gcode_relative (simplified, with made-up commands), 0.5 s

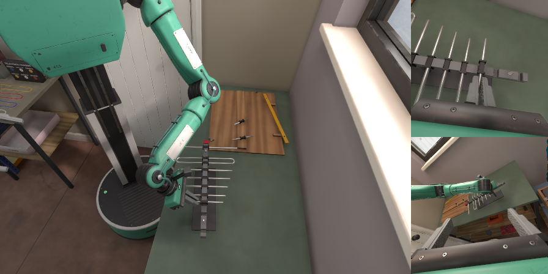R 363 -236 471, 33 82 -47, 74 -53 -41, 110. L 581 148 138, 34 52 -79, 84 -54 1, 6. Base. Camera 911 -9 908, -56 34 -76, 51 86 1

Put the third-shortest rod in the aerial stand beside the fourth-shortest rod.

T2 G91 G1 X0.1 Y0.8 Z-9.3 A-0.1 B0.3 C0.6 S0.0
